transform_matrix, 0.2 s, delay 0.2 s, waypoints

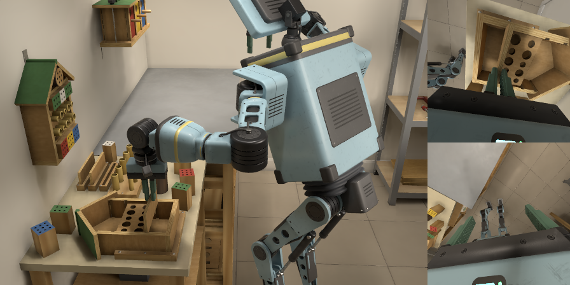R 399 -166 1174, 0 0 -100, 0 -100 0, 110. L 115 633 926, -2 0 -100, 73 69 -2, 8. Base. Camera -837 1251 1665, 66 -61 -45, -68 -73 -1
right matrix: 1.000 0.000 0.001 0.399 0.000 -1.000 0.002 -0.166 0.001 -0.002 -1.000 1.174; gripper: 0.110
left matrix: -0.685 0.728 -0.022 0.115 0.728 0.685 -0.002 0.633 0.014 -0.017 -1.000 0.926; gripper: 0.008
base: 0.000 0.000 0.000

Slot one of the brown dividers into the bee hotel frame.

right matrix: 1.000 0.000 0.000 0.399 0.000 -1.000 0.000 -0.166 0.000 0.000 -1.000 1.175
left matrix: -0.686 0.728 -0.022 0.115 0.728 0.686 -0.005 0.633 0.011 -0.020 -1.000 0.896; gripper: 0.000
